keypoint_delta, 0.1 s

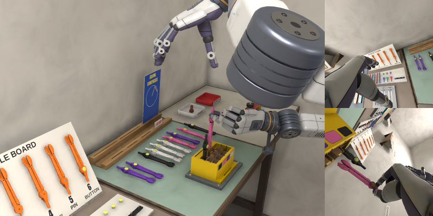R 175 439 999, -85 -17 49, -50 -2 -87, 0, tips 16 36 124, 16 56 127, 6 45 63, -10 43 57, -21 41 52. L 61 211 769, 0 100 0, 98 0 -18, 96, tips 15 12 123, 21 -106 124, 4 -106 125, -13 -107 122, -28 -104 102. Base. Camera 643, 1 39 92, 100 -4 0

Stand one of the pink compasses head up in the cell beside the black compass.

R501503505496504495497505495t501509497i501490497m500499501r500500500l500499500 L500500500 B500500500
